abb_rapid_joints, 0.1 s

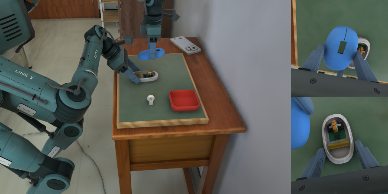R joints 59 10 -79 102 21 -95 79, 487 37 37, 64 2 -77, 3 -100 0, 62. L joints 89 20 -88 71 -91 93 -127, 548 98 99, -3 0 -100, 4 -100 0, 59. Torso joints 267. Base. Camera 485 -769 570, 4 78 -62, 100 -4 0
T_ROB_R: MoveAbsJ [59.2,9.8,-78.9,101.8,21.3,-94.5,79.3], vmax, fine, tool0;
T_ROB_R: g_MoveTo 61.9;
T_ROB_L: MoveAbsJ [88.7,20.1,-87.6,70.9,-90.7,92.5,-127.2], vmax, fine, tool0;
T_ROB_L: g_MoveTo 58.8;
Set_torso [266.5];
Set_base [0.0,0.0,0.0];

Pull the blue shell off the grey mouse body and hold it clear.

T_ROB_R: MoveAbsJ [59.3,9.9,-78.9,101.8,21.3,-94.6,79.2], vmax, fine, tool0;
T_ROB_R: g_MoveTo 70.5;
T_ROB_L: MoveAbsJ [87.9,26.6,-87.3,73.9,-88.8,94.6,-130.5], vmax, fine, tool0;
T_ROB_L: g_MoveTo 47.0;
Set_base [-0.1,0.1,0.0];
